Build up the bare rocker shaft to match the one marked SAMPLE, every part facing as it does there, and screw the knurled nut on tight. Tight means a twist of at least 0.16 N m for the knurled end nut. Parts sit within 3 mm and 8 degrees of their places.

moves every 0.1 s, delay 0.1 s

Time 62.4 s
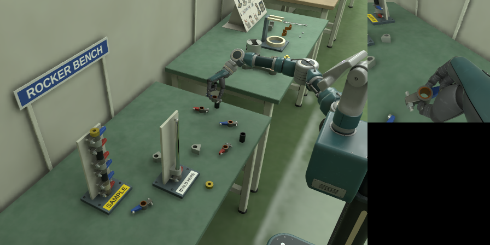C539 R539740596493588453401489494014t515526624i515565625m507545563r490543556l478542551e636697581

B481506499
hold
hold
hold
hold
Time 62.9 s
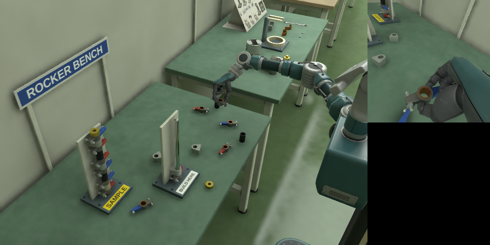C539 R542741593493588453401489494014t515526624i515565625m507545563r490543556l478542551e639697578

hold
hold
hold
hold
R502494490500501500500
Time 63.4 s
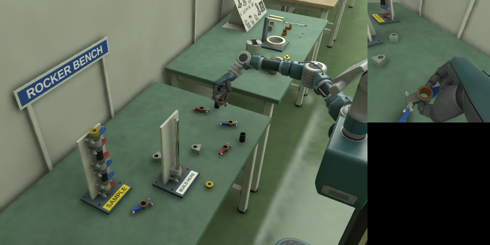C539 R542740593493588453401489494014t515526624i515565625m507545563r490543556l478542551e640697578

R503488480500502499500
R504480471500504499500
R504475465500507500500
R505470458500511500500
R505468454500515500500
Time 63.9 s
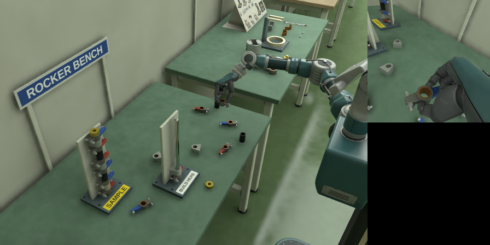C539 R544731578489588454401490505014t515526624i515565625m507545563r490543556l478542551e652692578

R503467451500517500500
R502467451499518500500e518482497
R500467451499518499500
R499467451499519499500
R496467451499519499500t503519495
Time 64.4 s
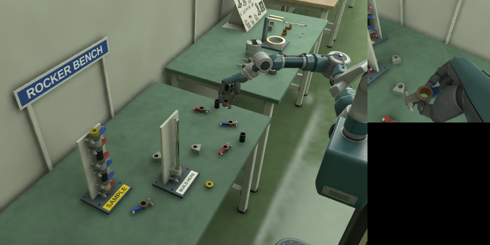C539 R543714553475588460407490537014t515526624i515565625m507545563r490543556l478542551e659683577

R493467451500518500500
R489468452500518500500
R487469453500519500500
R483470454499519499500e453461486
R479470455500519500500e448456478
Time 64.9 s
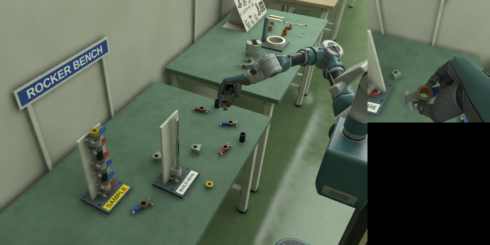C539 R536697529463588470425490565014t516526624i515565625m507545563r490543556l478542551e641667573

R473471457500519500500e444457470
R469473459500518500500e443461463
R464476462500518499500e443466457
R461477465500518500500e445472452
R458479467500518500500e448478448
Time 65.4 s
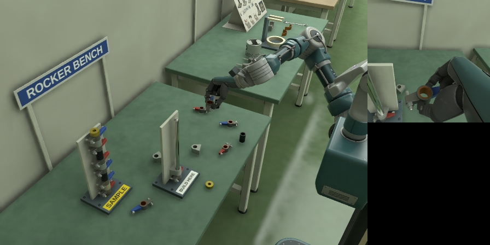C539 R518683510455588485450490586014t516526624i515565625m507545563r490543556l478542551e612647553

R457480468500516500500e453484446
R458484470500511500500e459492450
R462489473500507501500e466499457
R469498479e473504467
R477506484
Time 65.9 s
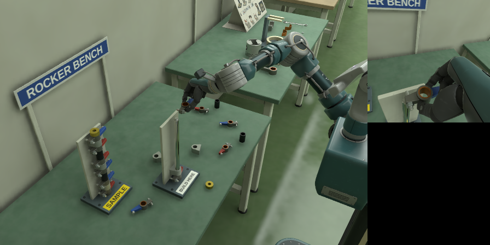C539 R497677496453588493467490594014t516526624i515565625m507545563r490543556l478542551e591643529

R487512491
R495514496
R500509499
hold
hold
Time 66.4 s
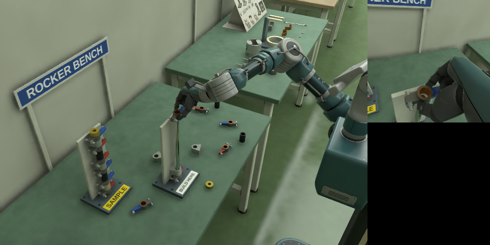C539 R493682494453588493467490594014t516526624i515565625m507545563r490543556l478542551e588646527

hold
R499501500501501500500
R498503501501502500500
R498504500
R500503499500501500500
R501503499
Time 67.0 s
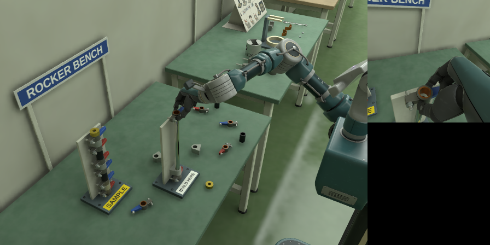C539 R492683494453588494469489594014t516526624i515565625m507545563r490543556l478542551e587647526

R501505499
R501507500
R501510499
R500514499
R500519498
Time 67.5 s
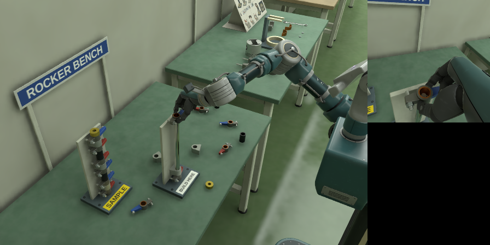C539 R492688495453588494469489595014t516526624i515565625m507545563r490543556l478542551e586649527

R500528498e495509502
R500536499e493512503
R501542499t501518495e491516503
R501546499e490520504
R501547499e489522502
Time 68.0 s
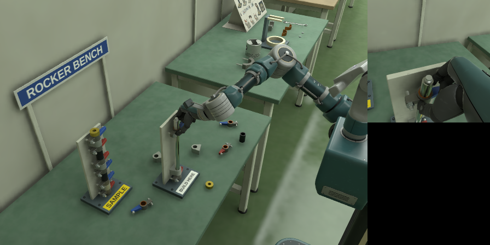C539 R492706495453588494469489594014t515526624i515565625m507545563r490543556l478542551e583656529

R501547499e489522501
R501547499e489522500
R501547499e489524500
R501544499e489528501
R501541499e490536505
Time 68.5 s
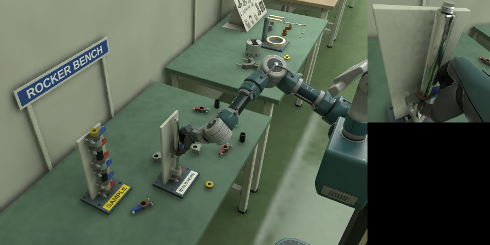C539 R492731494453588494469489594014t515526624i515565625m507545563r490543556l478542551e577668529

R501534499500497500500
R500528500499495500500e498527510
R501519500500495500500e500521509
R501513500500496500500e501517508
R500505499e501510505
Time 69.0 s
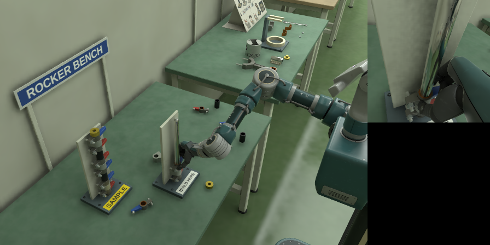C539 R492747495454588492463489592014t515526624i515565625m507545563r490543556l478542551e576681534

R500501499
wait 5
R500500500
hold
hold
Rt502509498i501491498
Rt499500500i500500501
Rt500499500i500501500
R500501499t500499500i500502500
